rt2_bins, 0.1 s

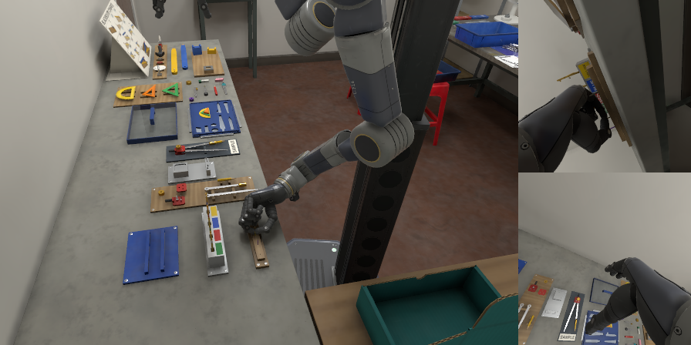R 427 -43 469, 0 0 -100, 100 0 0, 96, tips 15 -12 123, 21 106 124, 4 106 125, -13 107 122, -28 104 102. L 236 251 28, 8 94 -33, -100 9 0, 0, tips 17 -40 106, 19 -52 108, 7 -44 74, -10 -40 66, -21 -39 60. Base. Camera 187 850 700, 5 -78 -62, -100 -7 0

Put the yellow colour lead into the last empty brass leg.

0 128 128 128 128 128 128 0 128 128 128 128 128 128 128 128 128 128 128 128 128 128 128 128 128 130 128 128 128 254 128 128 128 128 129 127 128 128 127 128 129 127 128 128 128 128 128 128
